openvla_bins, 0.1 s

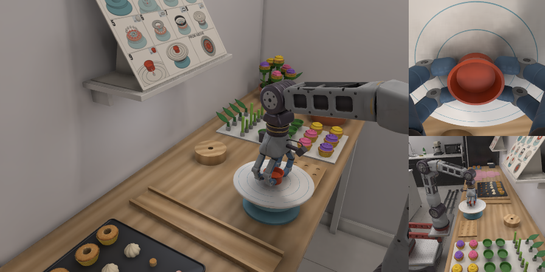R 198 122 933, 3 89 46, -71 34 -62, 39, tips 18 -28 131, 18 26 130, -18 26 130, -18 -27 130. Camera 652, -2 -88 -47

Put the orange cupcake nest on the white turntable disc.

128 128 128 128 128 128 80 128 128 128 128 130 128 128 130 128 128 126 128
